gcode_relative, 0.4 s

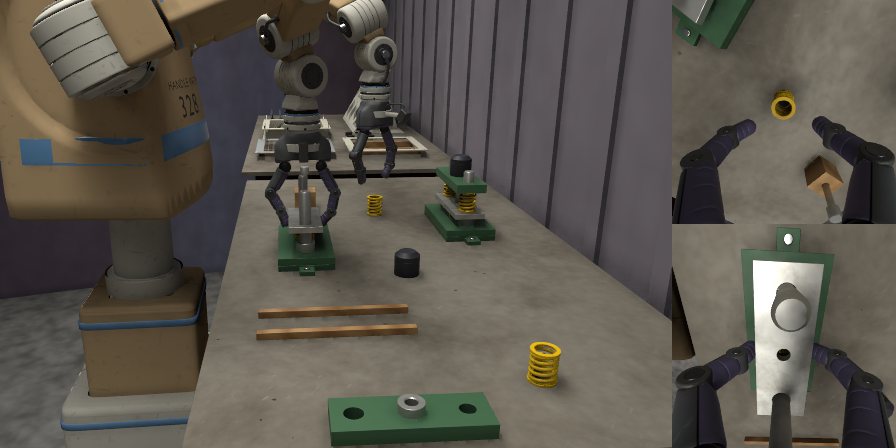R 274 2 61, 1 -2 -100, 100 -2 1, 47, tips 0 -32 145, 0 31 146. L 430 214 86, 0 0 -100, -77 -64 0, 56, tips 0 36 146, 0 -36 146. Base. Camera 214 -995 360, 11 95 -30, 99 -11 0

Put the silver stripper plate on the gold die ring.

T1 G91 G1 X0.1 Y0.1 Z-9.7 A0.0 B0.0 C0.0 S32.0
T2 G91 G1 X0.0 Y0.0 Z0.0 A0.0 B0.0 C0.0 S56.0
